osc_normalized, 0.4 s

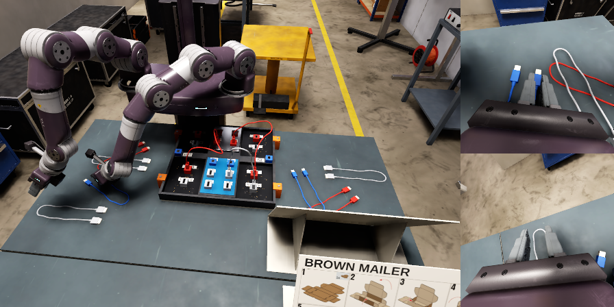R 445 -433 102, 8 -64 -76, -98 10 -19, 33. L 300 -316 19, -37 -68 -64, -88 48 0, 14. Base. Camera 992 248 837, -72 -6 -69, -9 100 0

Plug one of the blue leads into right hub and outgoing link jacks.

[-0.041, 0.051, -0.034, 0.001, 0.016, -0.014, 0.13, -0.055, 0.050, 0.087, -0.002, 0.014, -0.012, 1.00, 0.000, 0.000, 0.000]
